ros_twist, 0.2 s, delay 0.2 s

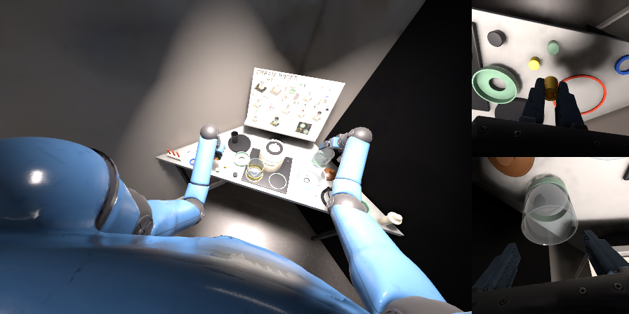R 745 -299 944, 42 7 -91, -17 99 0, 94. L 519 270 913, 14 0 -99, 0 100 0, 20. Base. Camera 97 23 1625, 53 18 -83, 32 -95 0

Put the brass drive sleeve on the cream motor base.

right_twist: {linear: {x: 0.000, y: 0.000, z: 0.000}, angular: {x: 0.00, y: 0.00, z: 0.00}}
right_gripper: {position: 0.094}
left_twist: {linear: {x: 0.082, y: -0.189, z: 0.095}, angular: {x: -0.01, y: -0.10, z: -0.04}}
left_gripper: {position: 0.000}
cmd_vel: {linear: {x: 0.000, y: 0.000}, angular: {z: 0.00}}
